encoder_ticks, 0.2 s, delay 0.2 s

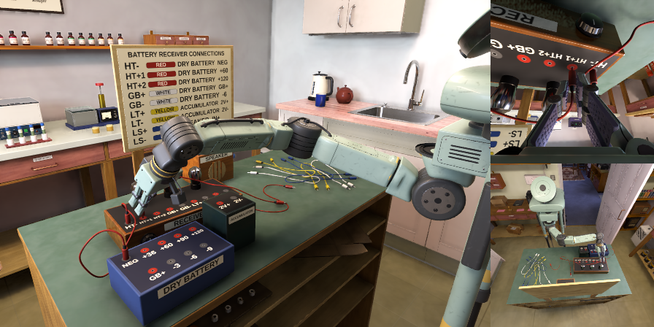R joints -20 106 -87 71 66 -89 77, 717 538 115, 62 13 -77, -21 98 0, 11. Torso joints 607. Base. Camera 26 837 482, 68 -64 -35, -68 -73 1
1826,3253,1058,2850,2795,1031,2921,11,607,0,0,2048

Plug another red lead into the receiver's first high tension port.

1788,3234,1089,2728,2864,1000,2830,1,607,0,0,2048
